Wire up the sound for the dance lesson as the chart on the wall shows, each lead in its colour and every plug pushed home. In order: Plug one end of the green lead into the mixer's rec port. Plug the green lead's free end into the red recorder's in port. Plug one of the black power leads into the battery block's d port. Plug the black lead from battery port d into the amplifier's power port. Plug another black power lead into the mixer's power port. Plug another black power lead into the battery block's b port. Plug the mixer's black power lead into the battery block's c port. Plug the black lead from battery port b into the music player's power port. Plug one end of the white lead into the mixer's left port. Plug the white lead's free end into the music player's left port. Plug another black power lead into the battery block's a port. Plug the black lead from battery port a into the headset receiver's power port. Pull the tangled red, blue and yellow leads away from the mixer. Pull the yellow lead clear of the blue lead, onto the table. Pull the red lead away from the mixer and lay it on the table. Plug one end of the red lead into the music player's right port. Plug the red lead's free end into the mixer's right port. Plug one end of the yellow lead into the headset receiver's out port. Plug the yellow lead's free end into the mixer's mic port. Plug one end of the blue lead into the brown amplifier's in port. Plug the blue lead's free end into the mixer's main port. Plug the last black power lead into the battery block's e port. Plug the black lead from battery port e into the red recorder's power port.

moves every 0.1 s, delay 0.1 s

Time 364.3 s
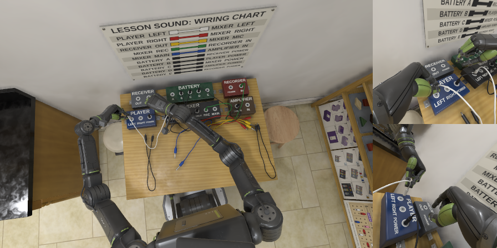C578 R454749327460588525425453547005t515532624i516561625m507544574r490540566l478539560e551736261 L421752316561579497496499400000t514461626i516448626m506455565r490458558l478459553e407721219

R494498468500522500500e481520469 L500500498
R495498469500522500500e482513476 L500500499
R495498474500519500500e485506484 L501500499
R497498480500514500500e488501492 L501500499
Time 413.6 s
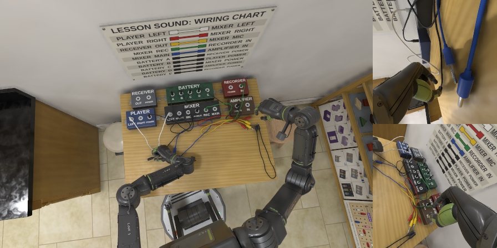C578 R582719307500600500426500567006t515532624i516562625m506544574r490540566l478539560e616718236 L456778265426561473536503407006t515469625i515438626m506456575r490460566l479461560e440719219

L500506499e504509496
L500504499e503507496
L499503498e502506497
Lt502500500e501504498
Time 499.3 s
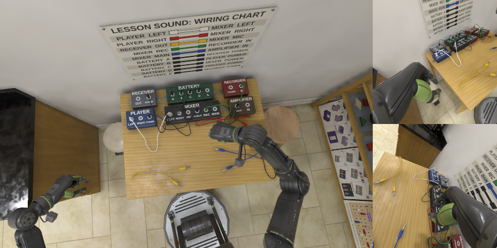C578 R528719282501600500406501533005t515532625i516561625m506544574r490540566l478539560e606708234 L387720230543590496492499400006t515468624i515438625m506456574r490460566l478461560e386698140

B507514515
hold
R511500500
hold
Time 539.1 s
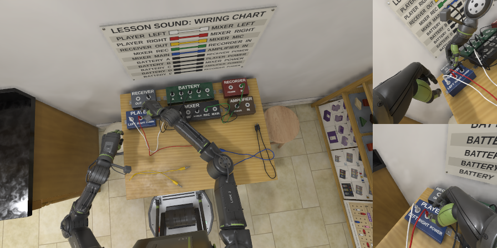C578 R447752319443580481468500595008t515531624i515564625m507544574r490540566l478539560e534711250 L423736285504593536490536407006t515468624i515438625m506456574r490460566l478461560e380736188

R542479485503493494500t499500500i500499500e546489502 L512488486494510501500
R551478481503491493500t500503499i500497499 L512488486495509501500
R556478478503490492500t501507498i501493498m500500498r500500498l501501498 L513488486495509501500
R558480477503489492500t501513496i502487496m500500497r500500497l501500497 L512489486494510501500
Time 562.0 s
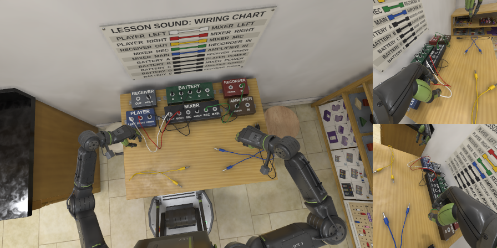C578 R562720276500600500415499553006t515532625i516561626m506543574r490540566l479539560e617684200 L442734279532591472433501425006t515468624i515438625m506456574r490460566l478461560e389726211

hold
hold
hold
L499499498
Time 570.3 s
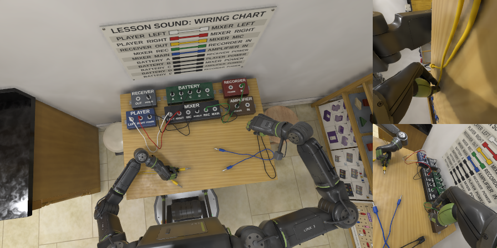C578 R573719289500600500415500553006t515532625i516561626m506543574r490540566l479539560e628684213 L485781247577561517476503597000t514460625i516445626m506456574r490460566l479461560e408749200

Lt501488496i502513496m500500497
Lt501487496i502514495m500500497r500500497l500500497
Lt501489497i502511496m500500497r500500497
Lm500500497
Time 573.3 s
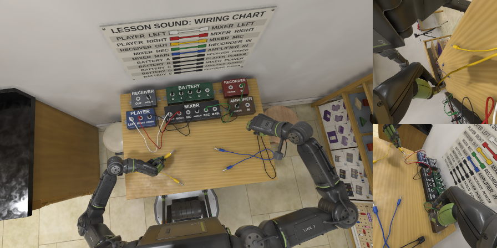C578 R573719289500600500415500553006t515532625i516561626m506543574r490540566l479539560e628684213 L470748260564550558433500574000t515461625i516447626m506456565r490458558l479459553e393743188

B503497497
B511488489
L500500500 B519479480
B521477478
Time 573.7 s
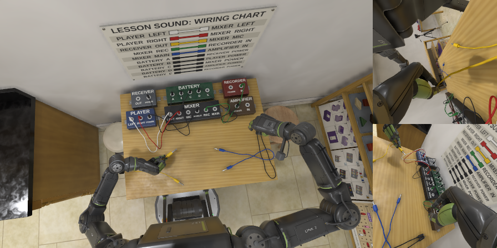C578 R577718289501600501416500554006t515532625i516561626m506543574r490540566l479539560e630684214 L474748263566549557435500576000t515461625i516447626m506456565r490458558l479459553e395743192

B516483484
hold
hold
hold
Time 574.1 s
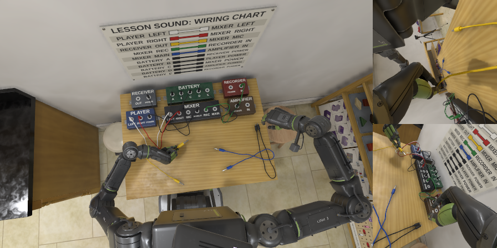C578 R590721295500600499418500558006t515532625i516561626m506543574r490540566l479539560e638684215 L485749272567551554438500578000t515461625i516447626m506456565r490458558l479459553e403743204

hold
hold
hold
hold
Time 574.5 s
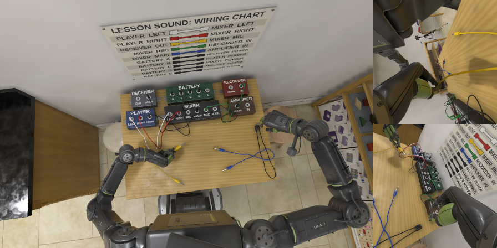C578 R587719293501600500418500558006t515532625i516561626m506543574r490540566l479539560e638684215 L483748270568550554437500578000t515461625i516447626m506456565r490458558l479459553e402743203

L500499499
hold
hold
R499499499 L499499499
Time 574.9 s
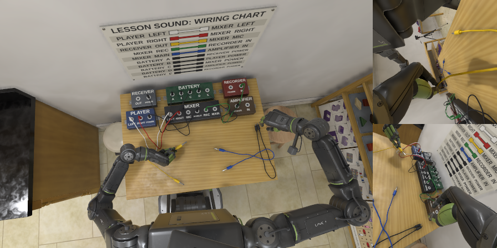C578 R588719293500600500418500558006t515532625i516561626m506543574r490540566l479539560e638684215 L483748270567550554437500578000t515461625i516447626m506456565r490458558l479459553e402743203

hold
R498499500 L498497502500499500500
R494497501 L493491507501497499500
R490496502501501501500 L487486513502494498500
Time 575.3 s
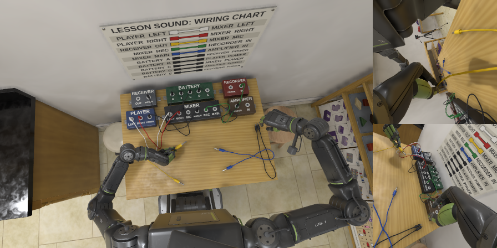C578 R588719294500600500418500558006t515532625i516561626m506543574r490540566l479539560e638684215 L483747272567550555437500577000t515461625i516447626m506456565r490458558l479459553e402743204

R487497504 L480484520502491497500
R485498505501501501500 L475482527503489497500
R482499506501501502500 L471480534504487497500
R480500507502501502500 L468479537505485496500
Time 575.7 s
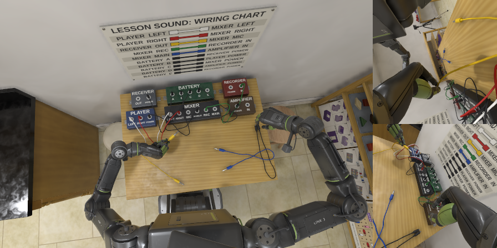C578 R582719296499600501419498559006t515532625i516561626m506543574r490540566l479539560e637685218 L474740282560545566426500567000t515461625i516447626m506456565r490458558l479459553e400741204

R479501508502501502500 L467480538505484496500
R476501508502501503500 L467480538505484497500
R473502509502502503500 L467479539505484497500
R471503511502502503500 L467480539506484497500t501488497i502511497r500500499
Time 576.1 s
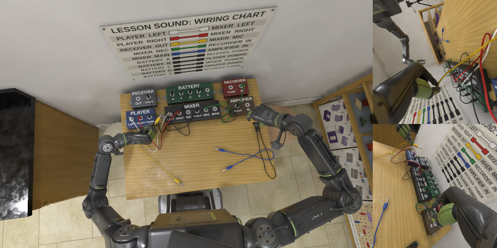C578 R572720300495600504420494560006t515532625i516561626m506543574r490540566l479539560e635686224 L459731300545537581413500549000t515461625i516447626m506456565r490458558l479459553e399739207

R470503511503502503500 L467481539506484498500t501489497
R471503511503502503500 L468481539506484498500t501487496i502512496l500500499
R471503511502502503500 L468481539506483498500t501487496i502515495m500499499r500499499
R471503511502502503500 L469482537506484499500t501486495i502516494m500499498r500499498l500500499
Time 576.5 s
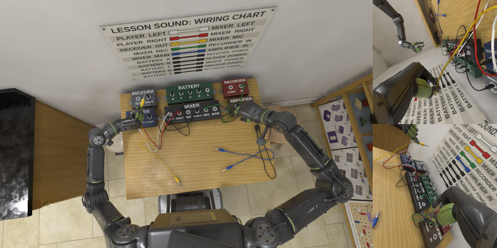C578 R559722306491599507423488562006t515532625i516561626m506543574r490540566l479539560e631689232 L444723318526528592404500527000t515460625i517446626m506456565r490458558l478459552e400737213

R471503511503502502500e488502520 L472483533506486500500t502484494i503518493
R471504511503502502500 L477486528505488500500t502485495i503517494
R471503511503502503500 L483489521504491500500t501491497i502512496m500501501r500500501
R471504510503501503500 L487491515501492500500m500501503r500501502l501501502
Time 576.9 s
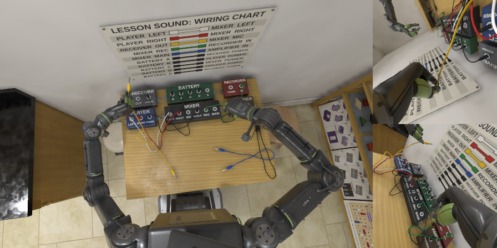C578 R547724312488599511425484564006t515532625i516561626m506543574r490540566l479539560e626691240 L431716332507521597400500507000t515460625i517446626m506455563r490457556l478459551e401735220

R471505511503501503500 L490493509497492500500t501489497i502513496r500501502
R471505511503502503500 L492495505492490500500t501491497i501512496m500500501l500500501
R471504511502502503500 L491497504487487500500
R471504510503502503500 L489500503483484498500
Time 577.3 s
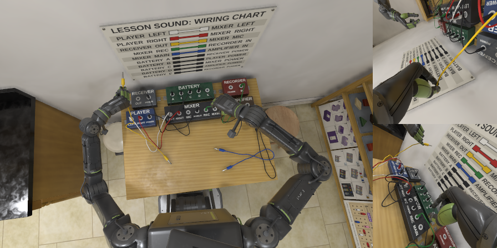C578 R534726317484598515427478565006t515532625i516561626m506543574r490540566l479539560e619694248 L426714337494529595400500493000t514460625i516445626m506456566r490458558l478459553e400732224

R472505511503502503500 L487501503480481496500t501490497
R472505511503502503500 L487502502478479495500i502512496r500500499
R471505511503502503500 L487503500478477493500
R471506510503502502500 L490504498478477490500r500500501
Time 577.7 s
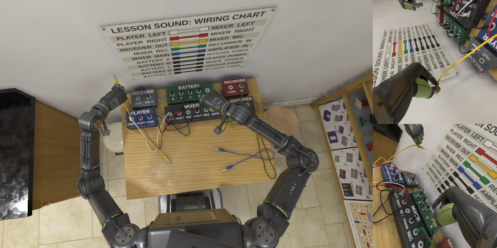C578 R521729323480596519430473566006t515532625i516561626m506543574r490540566l479539560e611698256 L420716338471557577406500465000t514460625i516445627m506456565r490458558l478459553e399725229

R472506510503502502500 L492505496478477488500m500500501l501500501
R472505511503502503500 L495505495479477487500
R472505511503502503500 L498506495481476485500m500500502r500500501
R472506511503502503500e475506511 L500507495483476483500i502513496
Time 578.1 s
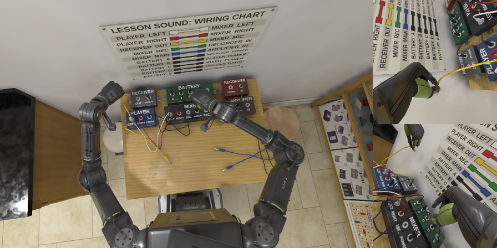C578 R508732329477595523433468567006t515532625i516561626m506543574r490540566l479539560e601702262 L416720335464583542424500435000t514460625i516445627m506456566r490458559l479459554e402719238

R472506510503502503500e475506510 L503508496484477482500m500500499r500500499
R472505510503502502500e473509509 L506509497486477480500t501491497i502512496l500500499
R472507510503502502500e472511508 L508511499487477479500
R472506511503502503500 L508510501489477479500
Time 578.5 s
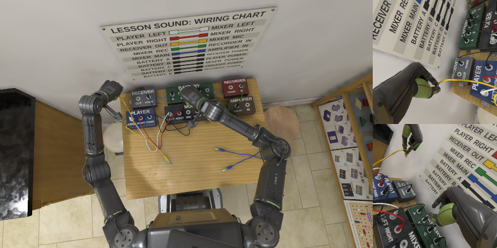C578 R495735334475593527436463568006t515532625i516561626m506543574r490540566l479539560e590705266 L418726333482598511451501413000t514461625i516446626m506456566r490458559l479459553e407717243

R473507511503502503500 L510512503491478478500
R473506511503502503500 L510513505494478478500
R473507510503502502500 L510514507496478478500
R474508509503502502500 L510515510498478477500
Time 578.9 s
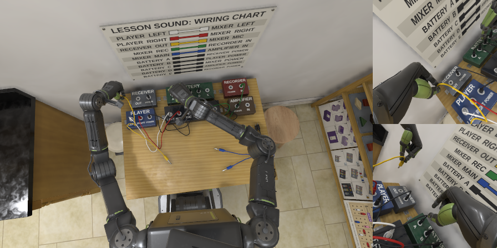C578 R483738340472591531440458568006t515532625i516561626m506543574r490540566l479539560e577710268 L423732335515599498483500401000t514461625i516447626m506456566r490458558l478459553e412719246

R477508508503502502500 L509517512500478477500
R480507507502501502500 L508518512501480479500
R483507507502501502500 L506518512502482482500
R485506506502501502500 L504516510503485486500
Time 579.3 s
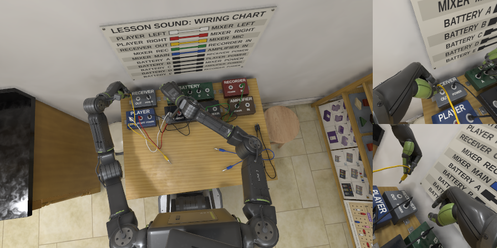C578 R472742344471589535442455568006t515532625i516561626m506543574r490540566l479539560e565713269 L428739341547588507514500401000t514461625i516447626m506456566r490458558l478459553e418726244

R487506504502501501500 L503515507503489489500
R490506503502501501500 L502513505502493492500
R493507502501501501500 L501511503501496496500
R496506501 L501509501501497498500
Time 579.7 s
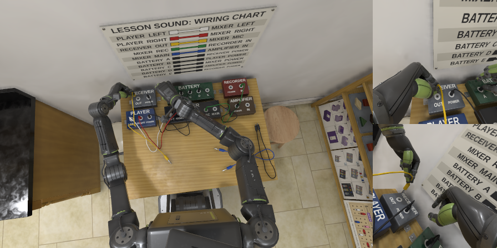C578 R467746347470588537444452567006t515532625i516561626m506543574r490540566l479539560e557715268 L429746345558580517528500404000t514461625i516447626m506456566r490458558l478459553e422732242

hold
hold
hold
hold
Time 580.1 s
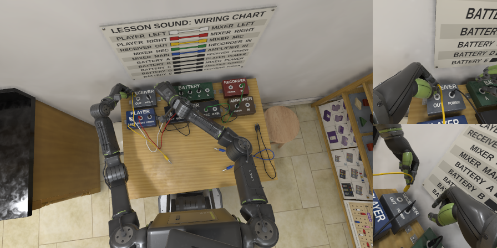C578 R466747347470588537444452568006t515532625i516561626m506543574r490540566l479539560e555715268 L429748345559579519530500405000t514461625i516447626m506456566r490458558l478459553e422733241

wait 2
R502499499 L502498499
L503497499
hold
R502498499
L501499499
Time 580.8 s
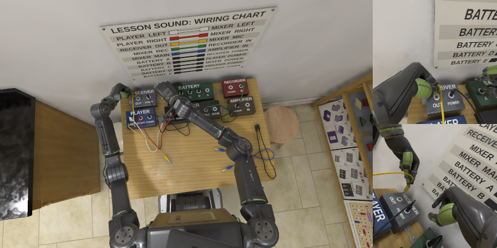C578 R466747347470588537444452568006t515532625i516561626m506543574r490540566l479539560e556715268 L429748345558579518530500405000t514461625i516447626m506456566r490458558l478459553e422733241

R501498498
R499499494500503500500 L502499498
R496499488500507500500 L503500498
R493499482500511500500 L503501497
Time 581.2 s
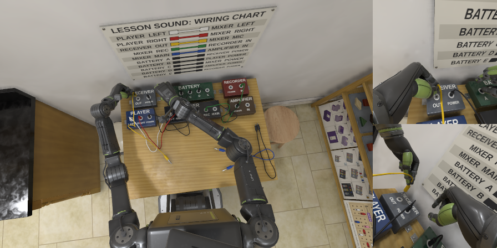C578 R466747346471588538446452569006t515532625i516561626m506543574r490540566l479539560e556716267 L429748345558579519530500405000t514461625i516447626m506456566r490458558l478459553e423733241

R492499478500515500500e485517489 L503502497
R490499474500519500500e481511491 L503501497
R488498471500521500500e477503494 L503501498
R488498472500520500500e475497497 L503501498
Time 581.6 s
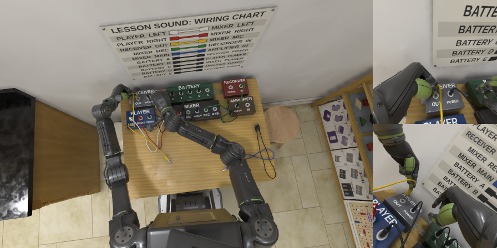C578 R462747336480588544464452580006t515532625i516561626m506543574r490540566l479539560e550723263 L430749345558579519530500405000t514461625i516447626m506456566r490458558l478459553e423734240

R490498475500518500500e474494498 L503500498
R492499479500515499500e477492498 L503500498
R494498484500511499500e481489500 L503500498
R497498491500506500500e488492501
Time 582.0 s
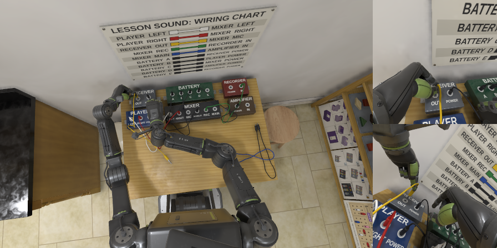C578 R458747327492587548485452586006t515532625i516561626m506543574r490540566l479539560e540722262 L431750344558579518530500405000t514461625i516447626m506456566r490458558l478459553e423735240

hold
hold
hold
L500500499
R501499498 L499501500
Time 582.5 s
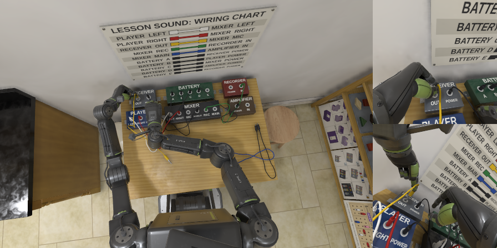C578 R457747326493588548488452587006t515532625i516561626m506543574r490540566l479539560e538720262 L431750344558579518530500405000t514461625i516447626m506456566r490458558l478459553e423735240

L500501500
L501501499
L501502499
L501503499
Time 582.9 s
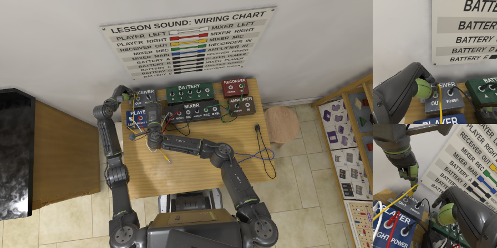C578 R457747325493588548488452587006t515532625i516561626m506543574r490540566l479539560e538720262 L430751344558579518530500405000t514461625i516447626m506456566r490458558l478459553e423735240

L501502500
L500502500
L500500500
hold
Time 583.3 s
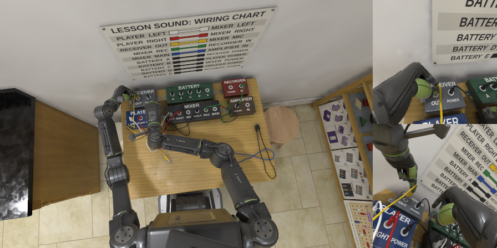C578 R457747325493588548488452587006t515532625i516561626m506543574r490540566l479539560e538720262 L430753345558579518530500405000t514461625i516447626m506456566r490458558l478459553e424735240

hold
hold
L500502499
L500504499
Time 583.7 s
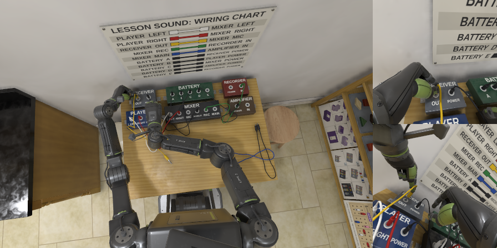C578 R457747325493588548488452587006t515532625i516561626m506543574r490540566l479539560e538720262 L430753345558579519530500405000t514461625i516447626m506456566r490458558l478459553e424735240

L500505499
L500505500
L500507499t501489497
L501508499
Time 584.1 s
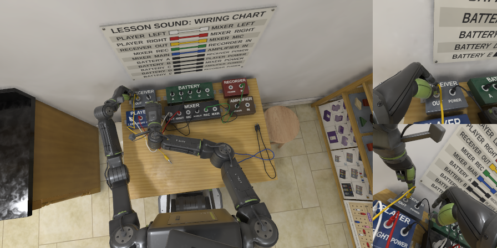C578 R457747325493588548488452587006t515532625i516561626m506543574r490540566l479539560e538720262 L429755345559579519530500405000t514461625i516447626m506456566r490458558l478459553e424735240

L501510498
L501509499
L501510498m500500501r500500501l500500501
L502511498
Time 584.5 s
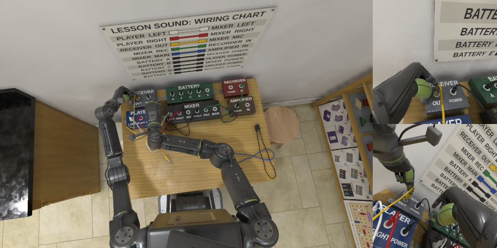C578 R457747325493588548488452587006t515532625i516561626m506543574r490540566l479539560e538720262 L429757346559579519530501405000t515462625i517448626m506456566r490458559l478459553e424735240

R501499500 L502513497t501487497i502510497m500500502
L501515497t501487496r500500501
L501517497l501501501
L502515498
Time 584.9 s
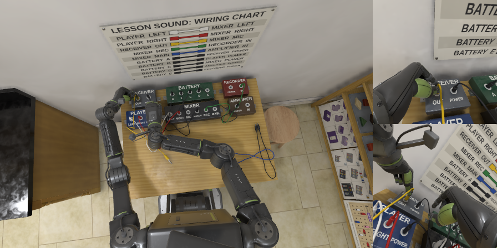C578 R457747325493588548488452587006t515532625i516561626m506543574r490540566l479539560e538720262 L429760346559579520531501405000t515463626i518449626m506456568r490458560l478459554e424736239

L502514498
L502515497
Lt501484495i501511496
Lt501483495i501512496m500500499r500500499l500499499
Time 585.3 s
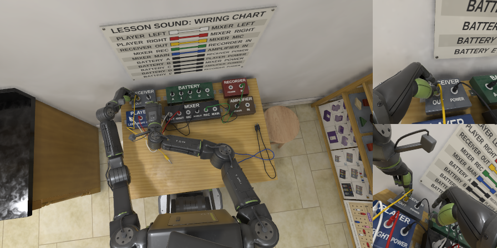C578 R457747325493587548488451587006t515532625i516561626m506543574r490540566l479539560e538720262 L429761346559578520531502405000t515463626i518449626m506456568r490458560l479460555e424736240

Lt501482494i501513495m500500498
Lt501481494i501514495r499500498l500499498
R502498500 Lt501479493i501515494m500500498r499499498
R508492500499499500500e511493507 L502509497i501516493m500499498r500499498l500499498
R517486499498497501500e524486514 L503505496t501478493
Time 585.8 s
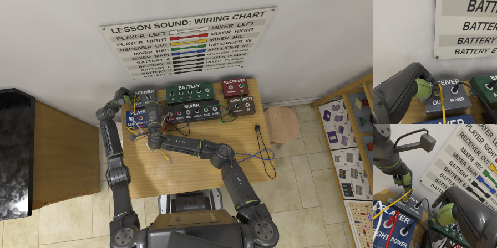C578 R458746325493588548488452587006t515532625i516561626m506543574r490540566l479539560e538720262 L429761346559578520531501405000t515464626i518450625m506456565r490458558l478459553e424736240

R529484498497495502500e540485516 L503502497t501485495i500509496m500500501r500501501l501501501
R540483497495492503500e553490513 L503500498t499499498i497498499m500501505r500500503l501502503
R551483496493490503500e565494507 L503499498t499508499i496487500m500500506r500501504l501502506
R558483495493489503500e570493501 L501499497t501510499i498486500m500500506r500501503
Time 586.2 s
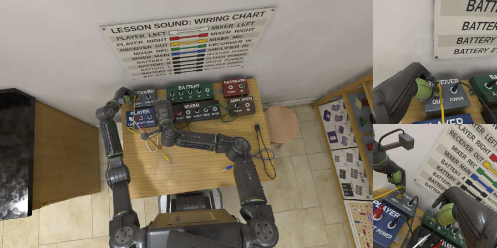C578 R471740324486590542482456588006t515532625i516561626m506543574r490540566l479539560e554715268 L430760346559579519530500405000t515463625i517447625m506456568r490458560l479460554e424736239

R560484494493488504500e572489495 L497494497t500510499i497487499m500500505r500500502l500501504
R560485494492487504500 L493489496t500504500i499495500m500501504r500500502
R560486494491487503500 L491485495i499500500m500500502r500500502
R561486495491488502500 L490482494t500496500i500503500m500500501r500501503
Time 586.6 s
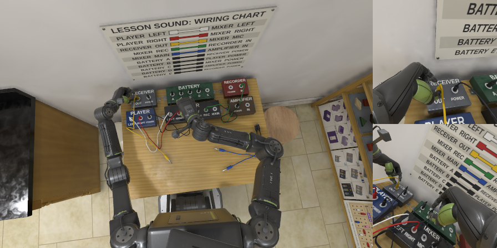C578 R496734322475593528468465588006t515532625i516561626m506543574r490540566l479539560e585711266 L427758345558579518530500405013t515473624i515433625m506456574r490459563l479461559e423736239

R560487496492488502500 L492480491500502500500t500498500i500503500r500501503
R560488496492487502500e551474472 L494479485500505501500t500494499i500504499m500500499r500501501
R561489496491487502500 L493479473499508503500t500498500i500503500m500501500r500500501
R561489497491488501500 L490479462499511504500t500496499i500504499m500500499r500500499
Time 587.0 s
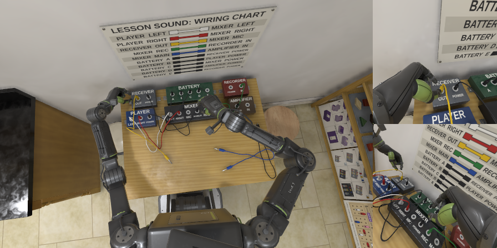C578 R522729319470595511452475584006t515532625i516561626m506543574r490540566l479539560e610701255 L424750339558580516526500403006t515468624i515437625m506456574r490460566l479461559e419735238

R560489497491488501500 L488480453499514504500t500501500i500500501m500500501r500500501
R559490496491488501500 L486481446499516505500t500496499i500503499m500500499r499500500
R559490496492488500500 L486483443499517505500t500502500i500499500m500500501r500500501
R559491496491488500500 L486485443499518505500t500502501i500499500
